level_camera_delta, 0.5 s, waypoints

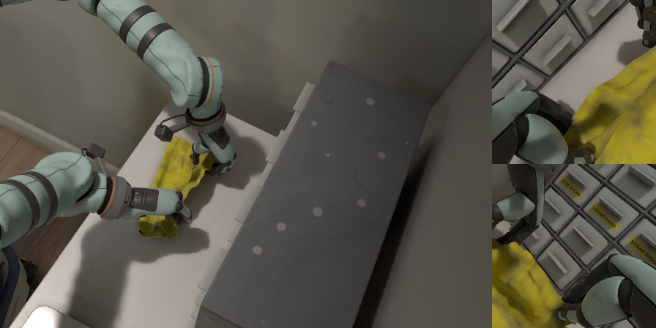R 8 812 352, 41 91 5, 91 -41 -8, 0, tips 13 33 105, 18 40 105, 5 40 106. L 45 843 470, -30 95 9, -88 -32 36, 15, tips 13 -25 104, 18 -52 105, 3 -54 105. Camera 874, 13 86 49, 99 -14 0

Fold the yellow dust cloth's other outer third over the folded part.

R500500500t502520492i498488494m499494496 L498495501499500498499t500500501i500498501m500500501
